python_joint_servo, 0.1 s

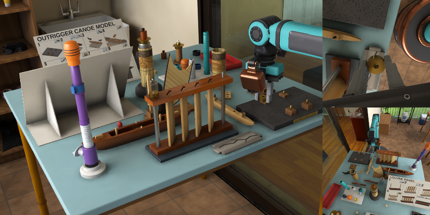R joints -26 -14 104 0 89 -107, 466 198 139, 0 0 -100, -73 -68 -1, 29. Camera -693 697 724, 89 -12 -44, -17 -98 -7
arm.servo_j([-0.455, -0.245, 1.823, 0.001, 1.557, -1.866])
arm.gripper.move(0.029)

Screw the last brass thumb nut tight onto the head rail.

arm.servo_j([-0.499, -0.176, 1.643, 0.001, 1.673, -2.220])
arm.gripper.move(0.000)
